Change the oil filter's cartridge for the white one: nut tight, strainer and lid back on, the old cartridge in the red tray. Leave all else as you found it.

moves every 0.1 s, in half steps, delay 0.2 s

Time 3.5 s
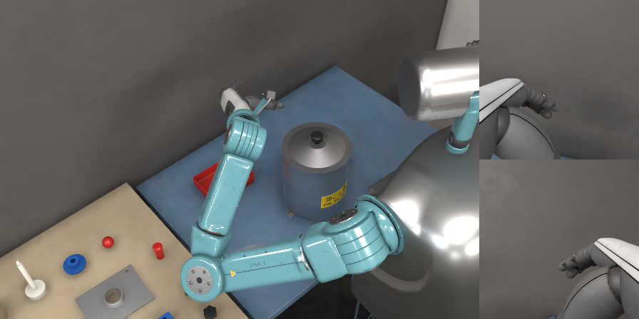C548 R641750549410541513496462592096t515490624i521603625m504604625e667782465 L495713486555546570579500438096t515510624i521397625m504396625e466747395

R427498477493474483500t500512500i500489500m500488500 L549572520487518513500t500488500i500511500m500512500
R422498474493470483500t500512500i500489500m500488500 L553578520487520513500t500488500i500511500m500512500
R418500474493468481500t500513500i500489500m500488500 L555582520485520513500t500487500i500511500m500512500
R418500476491468481500t500512500i500489500m500488500 L553582520485518515500t500499500i500503500m500504500
R418498476491470483500t500511500i500488500m500488500 L549576520487518513500t500488499i500507499m500503499
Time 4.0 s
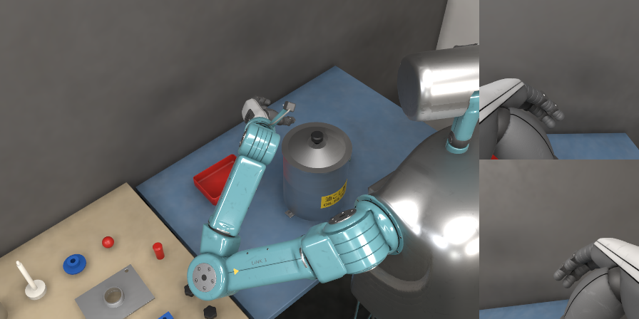C548 R623750542416553491470469590061t515508624i521584626m504585625e671780469 L507731490558559556569501428061t515491624i521416626m504415625e469752397

R418498474493470483500t500510500i500489500m500489500 L543566517489516511500t499500500i500502500m500502500
R416498472493470483500t500508500i500494500m500495500e497476564 L533548512491512509500t500496500i500505500m500505500
R416500474493470481500t500503500i500496500m500496500e491472570 L524532508493508508500t500498500
R416500474493470481500t500499500i500499500m500499500 L512516505t501488498i500508499m500503499
R418500474493470483500t500505499i500494499m500496499 Lt502471493i499518496m500508498
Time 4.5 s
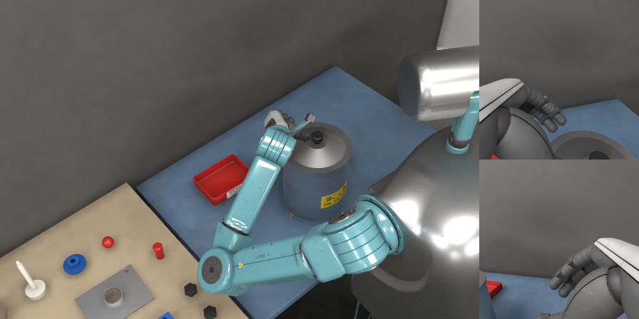C548 R601751535432565464442483579031t515523624i521569626m504570625e674773484 L518748493558570542558500419047t515485624i521423625m504422625e474758402

R424500474493472485500t500502500i500499500m500499500 Lt500499500i500502500m500501500
R431500479493476485500t500506499i500497499m500498499 L498500500t499508502i500494501
R447500484495482490500t500499500i500503500m500501500
R465498489496486494500t500499500i500502500
R482498495 Lt500503500
